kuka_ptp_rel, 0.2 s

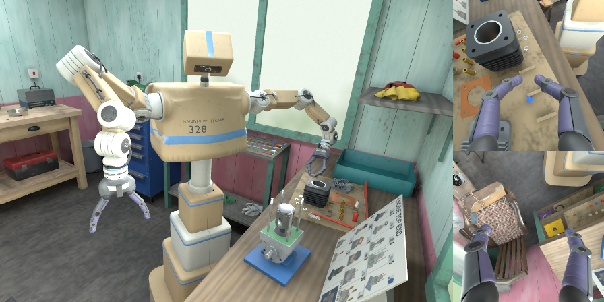R joints -40 140 18 106 -48 26 52, 372 -414 1042, 0 0 -100, 0 100 0, 126, tips 0 -74 146, 0 74 147. L joints 40 96 -87 70 -38 63 90, 203 563 938, 28 -64 -72, -95 -27 -13, 20, tips 0 18 146, 0 -18 147. Torso joints 579. Base. Camera 1056 -476 1519, -81 47 -36, 48 87 6

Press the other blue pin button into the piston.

R: PTP_REL {A1 -0.07, A2 -0.05, A3 -0.02, A4 0.01, A5 0.05, A6 -0.09, A7 -0.02}
L: PTP_REL {A1 7.58, A2 -9.48, A3 -8.54, A4 -18.34, A5 -12.90, A6 6.71, A7 -8.63}
L: GRIP(19.3)
